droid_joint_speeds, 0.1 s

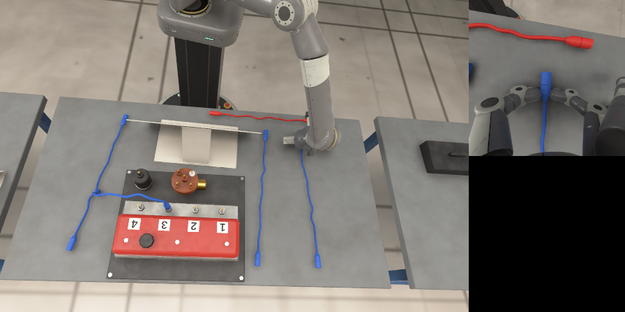R joints -63 71 -14 71 18 72 -93, 319 526 7, -42 -4 -91, -23 97 7, 15, tips 0 -22 158, 30 125 157, 0 15 161, -30 124 157. Torso joints 899. Base. Camera 955 244 1055, -43 2 -90, -18 98 11

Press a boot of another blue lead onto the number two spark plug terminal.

[0.00, 0.00, 0.00, 0.00, 0.00, 0.00, 0.00, 1.00, 0.000, 0.072, -0.049, 0.000, -0.030, 0.030, 0.000, -0.102, -0.078, 0.000, -0.040, 0.030, 0.000, 0.000, 0.000, 0.00]
